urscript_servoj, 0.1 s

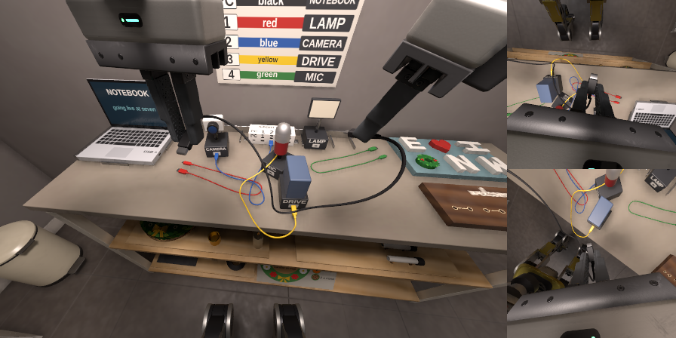R joints 150 51 -110 125 -50 82 25, 309 -147 303, 17 15 -97, 69 -72 1, 11. L joints 119 31 -80 111 -54 103 -107, 304 85 300, -5 1 -100, 25 97 -1, 15. Torso joints 347. Base. Head 0 46. Camera 121 0 421, 70 0 -72, 0 -100 0
servoj([2.6252, 0.8894, -1.9199, 2.1826, -0.8784, 1.4290, 0.4448]) # right
rq_move(229) # right
servoj([2.0854, 0.5469, -1.3958, 1.9422, -0.9353, 1.8058, -1.8753]) # left
rq_move(220) # left
set_torso([0.347])
set_base([0.000, 0.000, 0.0000])
set_head([0.0005, 0.8010])

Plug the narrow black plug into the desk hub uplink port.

servoj([2.6432, 0.6415, -1.9390, 2.1410, -0.8885, 1.2699, 0.8168]) # right
rq_move(255) # right
servoj([2.1123, 0.7391, -1.4463, 1.9796, -0.9395, 1.8454, -1.7049]) # left
rq_move(255) # left
set_base([0.000, 0.000, -0.0005])
set_head([-0.0022, 0.7993])
